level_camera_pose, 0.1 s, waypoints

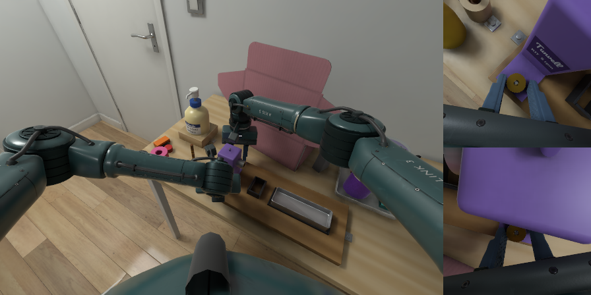R 57 496 451, -1 98 -20, -100 1 6, 34. L -8 494 331, 0 88 48, 100 0 0, 33. Base. Head -3 44. Camera 536, 0 70 72, 100 0 0
R514624363499598480400501506034 L498624333500588548600500500033 B500500500 E500500

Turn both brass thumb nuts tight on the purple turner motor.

R514624363501598480400501497000 L498624333495587548599500510000 E504500
